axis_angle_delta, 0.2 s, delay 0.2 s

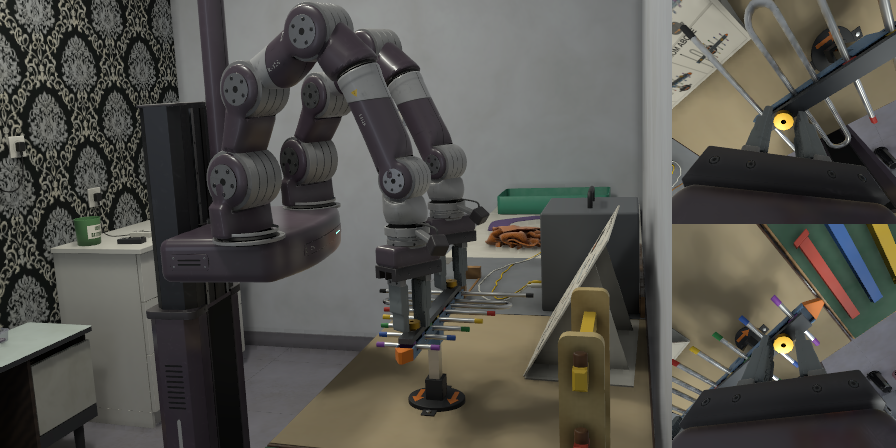R 369 -302 186, 0 -1 -100, -62 -78 1, 32. L 393 -24 184, 1 0 -100, -78 -63 -1, 32. Base. Camera 596 -1479 535, -27 95 -16, 96 27 -6

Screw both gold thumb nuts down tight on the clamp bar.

right position: 0.0 0.0 0.0; rotation: 0.04 0.06 -1.00 1.9; gripper: 0.0
left position: 0.0 0.1 0.0; rotation: 0.05 0.05 -1.00 2.2; gripper: 0.0
base: 0.0 0.0 0.0
